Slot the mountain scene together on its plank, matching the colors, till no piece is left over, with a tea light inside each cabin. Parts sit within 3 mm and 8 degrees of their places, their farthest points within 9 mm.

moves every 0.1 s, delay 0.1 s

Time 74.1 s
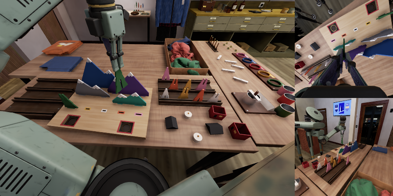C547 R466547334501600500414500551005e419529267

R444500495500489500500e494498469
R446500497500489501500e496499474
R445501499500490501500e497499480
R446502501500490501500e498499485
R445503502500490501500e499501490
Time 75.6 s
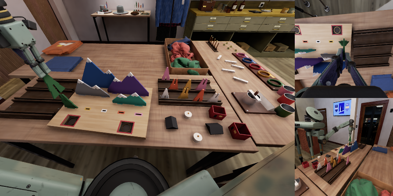C547 R402554334500600500401500513005e414533254

hold
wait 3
R500502500
R501505500
R501508499
R500510499
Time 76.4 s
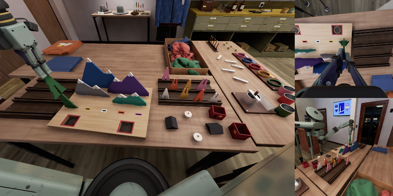C547 R402555335500600500401500513005e414533254

R500517500
R500523501
R500525500
R500526500
R500527500
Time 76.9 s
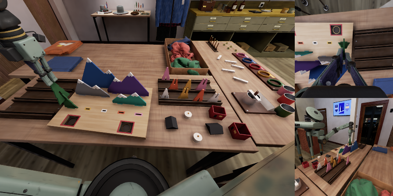C547 R402565334500600500401500513005e412537251

R500526500
R500523500
R500519500
R500515500
R500511500
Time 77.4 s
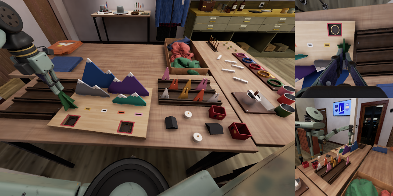C547 R402576334500600500401500513005e409543249

R500508500
R500506500
R500504500
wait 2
R500501500
R500499500
hold
R500499500500500500516
hold
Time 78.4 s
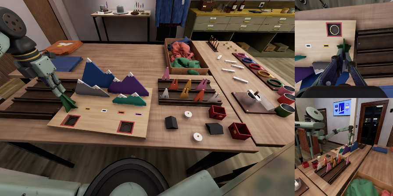C547 R402579334500600500401500513005e408544248

hold
hold
hold
hold
R500498500
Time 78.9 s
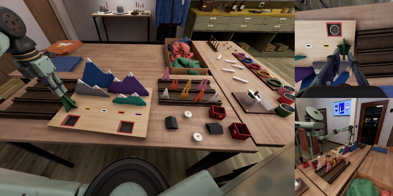C547 R402579334500600500401500513022e408544248

R501490500
R505481501500501500500
R520478503500506500500
R536482504500511500500
R548487505500514500500
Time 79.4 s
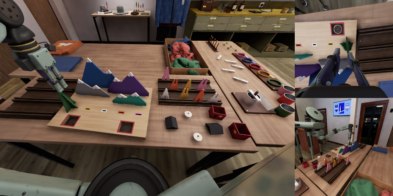C547 R408571335500600501402500519022e410541250

R553492506499515500500
R555496507499516500500
R557498507500516500500
R557499507500516499500
R556500507500516499500
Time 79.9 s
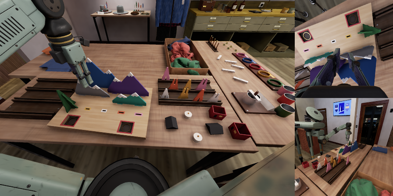C547 R440568339499600500412500548022e413537258

R557501507500517499500
R557502507500517499500
R556502507500516499500
R556502507500516499500
R556502507500516499500
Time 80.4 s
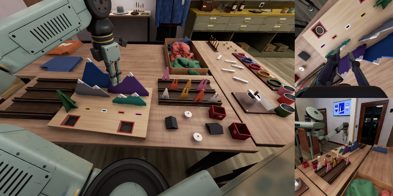C547 R467568342500600500429500570022e417535270

R556503507500516500500
R555503507500516500500
R555504507500516499500e521508543
R554505506500516499500e524512545
R555506507500516499500
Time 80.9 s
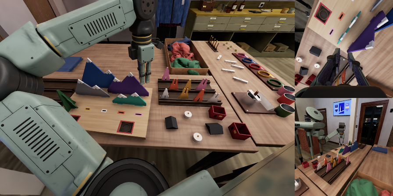C547 R501570346500600499457501590022e431535296

R555506507501516500500
R555506507501515499500
R555508507500516499500
R555510507500516499500
R553512506501515500500
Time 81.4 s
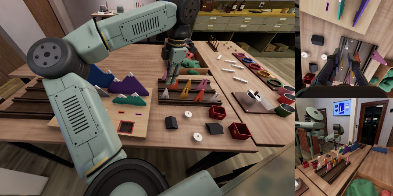C547 R530574350500600499485501599022e451535314

R550515506501515500500
R540516505500512499500
R527516504500508499500
R514513502
R506510501501501499500
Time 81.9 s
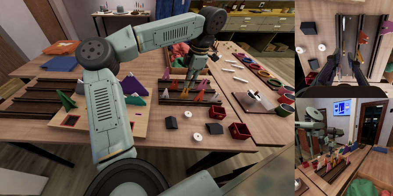C547 R549582352499600499504501600022e465538322

hold
hold
R499500501500500500500
hold
R500500500
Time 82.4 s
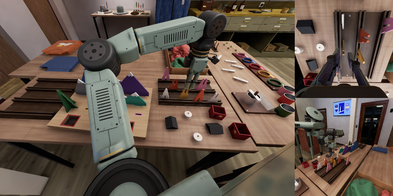C547 R549584353500600500504500600022e466539323

hold
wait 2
R499509499500498500500
R499517498500497500500
R499520499500498500500
R500518500500499500478
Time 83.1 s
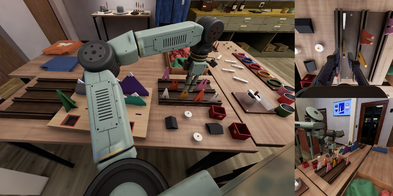C547 R549589352500600500501500600022e464541324

R500513500
R500508500
R500504500
hold
hold
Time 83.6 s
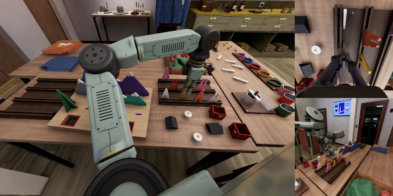C547 R549593352500600500501500600005e464542324

hold
hold
R500490500
R498479499
R487474492
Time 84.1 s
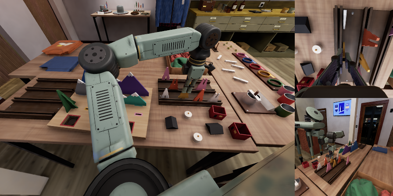C547 R549589352500600500501500600005e464541323

R475477484
R463482478500501500500
R456487474
R452492474499501500500
R451494476499502501500
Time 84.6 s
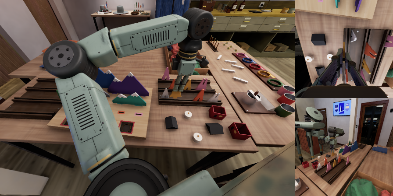C547 R532580342501600501502499600005e450537315

R449496477
R448497479499502501500
R448498482
R446499484499501500500
R445500487499501500500e466508454
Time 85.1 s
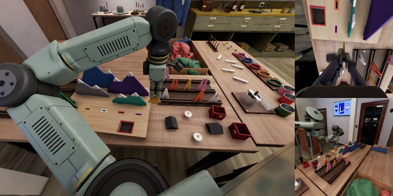C547 R502578330501600501505499600005e423545294

R444500489499502501500e470504450
R444500491e475500447
R446500494499501500500e481496446
R444501497499502500500e485498449
R446501499500502501500e489500455
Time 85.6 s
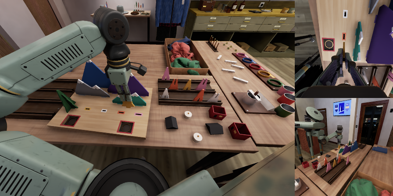C547 R475578326501600500507500600005e412545270

R445503501e493500460
R446503504500501501500e497497465
R445504506e499497471
R445505508500502501500e497504481
R446508510e496509489
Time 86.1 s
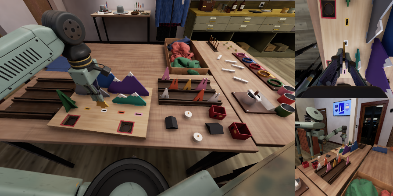C547 R445580327501600499510501600005e408545250

R450511512e500499490
R461513511501501501500e501497493
R473513508501501501500e499503497
R486513505e498506500
R494509503
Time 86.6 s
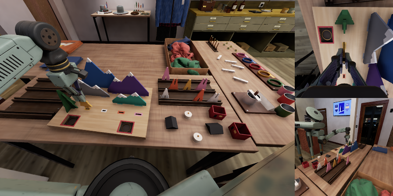C547 R424587332500600500512500599005e407548246

R499505501
hold
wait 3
R500501500
R500504500
R500506500500501500500
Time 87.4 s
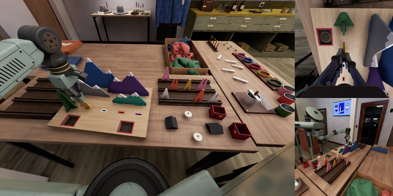C547 R423588332500600500512500599005e407548246

R500506500
R500506500
R500506500
R500506500
R500506500
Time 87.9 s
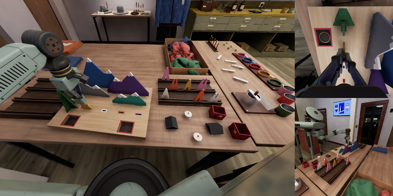C547 R423591332500600500513500599005e406550246

hold
hold
R500501500
R500500500500500500516
hold
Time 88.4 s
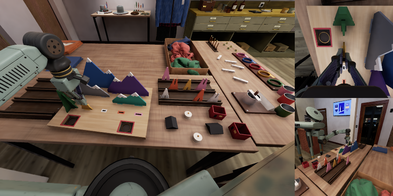C547 R423592332500600500513500599005e406550245

R500499500
hold
hold
hold
R500499500
R502490500
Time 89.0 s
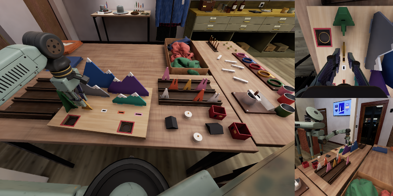C547 R423592332500600500513500599022e406550245

R506480500
R520474501500499500500
R535473502
R545479503
R549485504
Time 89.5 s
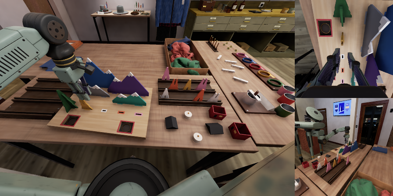C547 R434580333500600500512500599022e409544248

R552489505500499500500
R553492506
R553494507500499499500e509491530
R552495508500499499500e509497536
R551497510500499499500e511496537
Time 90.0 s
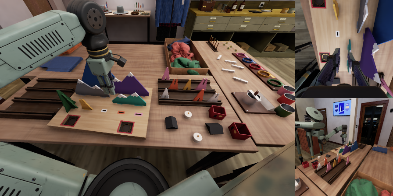C547 R465575336499600500510500599022e415535265

R552497510500499499500e513501542
R553497511500499499500e517499543
R551498513500499499500e520501544
R550498513e523502544
R552499514500499500500e528500543
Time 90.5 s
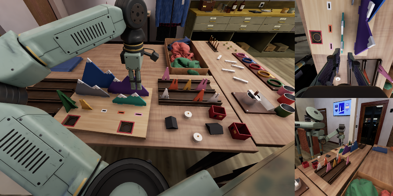C547 R494574343500600499509501600022e425535289

R551500516e531504544
R552500517501499499500e534504542
R549500517501499499500e536498534
R550500518
R550501520501499500500e542502532
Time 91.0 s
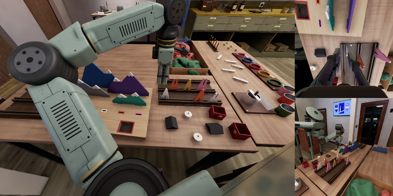C547 R521574352500600499507501600022e445534309

R549502521e544510534
R548504521500499499500e544509529
R548505522
R546507523501499499500
R542510522
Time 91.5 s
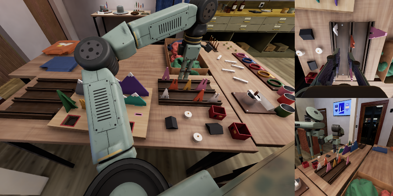C547 R547576363500600499505501600022e469538324

R533513518501499500500
R522513513
R511511508
R503508503
R501505501
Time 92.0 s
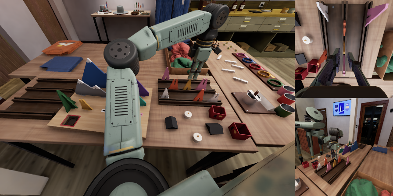C547 R558582369500600499504501600022e481541328

R500502501
hold
hold
hold
R499507500
R499513500500501500500
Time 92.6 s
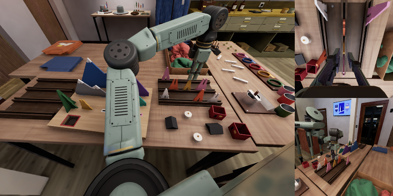C547 R558583369500600500504500600022e480541328

R499515501
R500512500500501500478
R500509500
R500506500
R500504500
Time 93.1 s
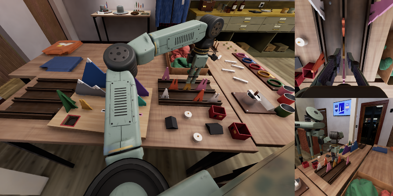C547 R558589369500600500505500600015e479544329

hold
hold
hold
hold
R500489500
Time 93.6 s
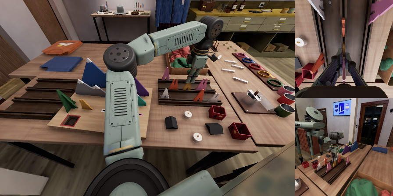C547 R558590369500600500505500600005e479544329

R498476498500499500500
R490464491500496500500
R480459483500493500500
R470463476500489500500
R462471472500486500500
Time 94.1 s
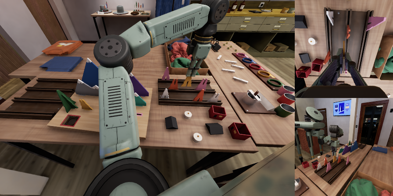C547 R550572363500600501495500600005e472535323

R457478470499485500500
R455483470499484500500e457500482
R454487471499484500500e457506482
R452490473499483500500
R450491474498483501500
